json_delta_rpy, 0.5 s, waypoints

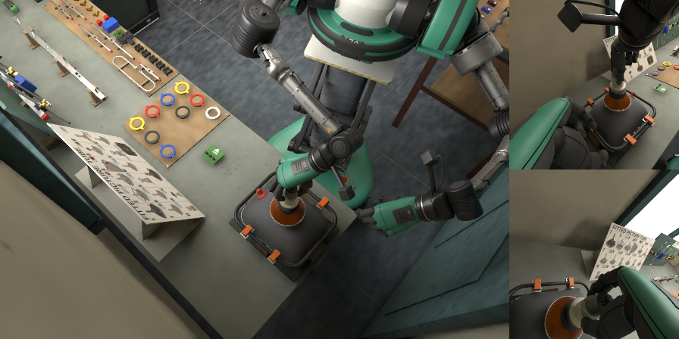R 555 12 257, 2 0 -100, 54 -84 1, 28, tips 15 25 124, 23 68 125, 6 68 125, -10 43 56, -22 42 51. L 512 198 265, -30 -37 -88, -78 62 1, 21, tips 15 -21 125, 15 -72 125, 6 -43 74, -10 -40 66, -21 -39 60. Base. Camera 932 95 1152, -40 -19 -90, -42 91 0

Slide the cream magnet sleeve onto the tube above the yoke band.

{"right": {"position": {"x": 0.0, "y": -0.1, "z": -1.5}, "rotation": {"roll": 0.0, "pitch": 0.1, "yaw": 0.0}, "grip": 0.36, "thumb": {"thumb_x": 0.0, "thumb_y": -3.2, "thumb_z": 0.0}, "index": {"index_x": 0.3, "index_y": 2.9, "index_z": -0.1}, "middle": {"middle_x": 0.0, "middle_y": 3.0, "middle_z": 0.0}, "ring": {"ring_x": -0.1, "ring_y": 0.2, "ring_z": -0.1}, "little": {"little_x": 0.4, "little_y": 0.0, "little_z": -0.1}}, "left": {"position": {"x": 0.3, "y": 0.0, "z": 0.2}, "thumb": {"thumb_x": 0.1, "thumb_y": 0.2, "thumb_z": -0.2}, "index": {"index_x": -0.2, "index_y": 0.0, "index_z": -0.1}, "middle": {"middle_x": -0.2, "middle_y": -0.2, "middle_z": -0.6}, "ring": {"ring_x": 0.0, "ring_y": -0.1, "ring_z": 0.1}, "little": {"little_x": 0.4, "little_y": -0.5, "little_z": -0.4}}, "base": {"forward": 0.1, "left": 0.1, "turn_left": 0.0}}
